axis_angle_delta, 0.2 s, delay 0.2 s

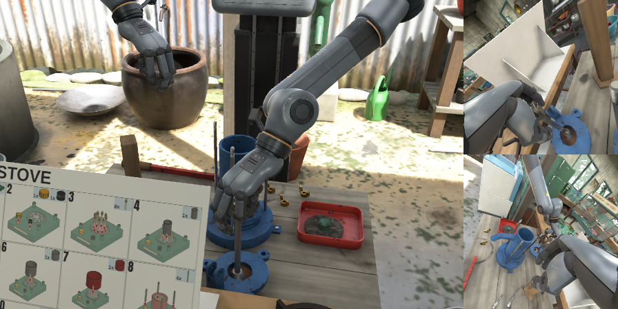R 467 -185 340, -1 1 -100, 59 81 0, 23, tips 17 27 124, 25 67 125, 6 67 124, -13 41 66. L 699 31 180, 4 -3 -100, -78 62 -5, 44, tips 17 -17 123, 26 -77 125, 6 -77 125, -13 -41 67. Base. Camera 1312 126 685, -85 -15 -51, -17 98 0

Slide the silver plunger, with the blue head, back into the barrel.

right position: 0.0 0.0 0.0; gripper: 2.3; thumb: 0.0 0.0 0.0; index: 0.0 0.0 0.0; middle: 0.0 0.1 0.0; ring: 0.0 0.0 0.0
left position: 0.1 0.0 -0.1; rotation: 0.04 -0.87 0.49 0.1; gripper: 3.5; thumb: 0.0 -0.5 0.1; index: 0.0 0.5 0.0; middle: 0.0 0.5 0.0; ring: 0.0 0.0 0.0
base: 0.0 0.0 0.0
